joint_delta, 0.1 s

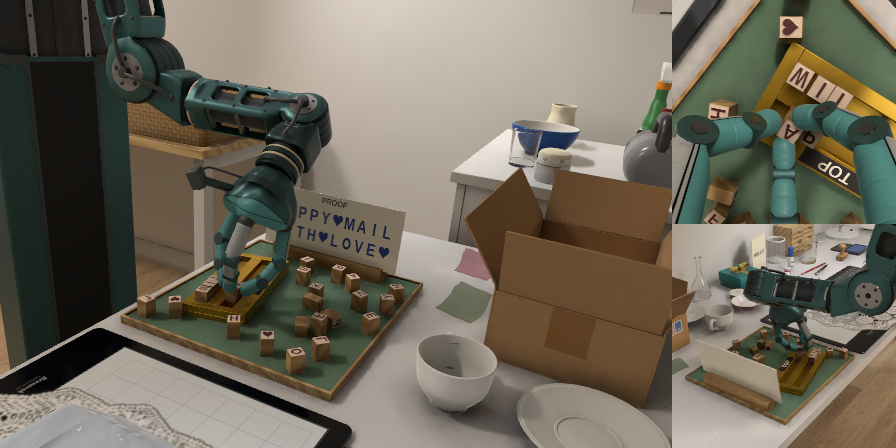R joints -23 6 82 -54 -95 -101, 393 -4 55, -11 -31 -94, -47 85 -23, 14, tips 0 -11 149, 14 8 152, -16 9 152. Torso joints 753. Base. Camera 923 -443 399, -60 72 -35, 75 65 8

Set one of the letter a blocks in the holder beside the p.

R498500499500504508486t500500500i492496496m508495497 B500500500
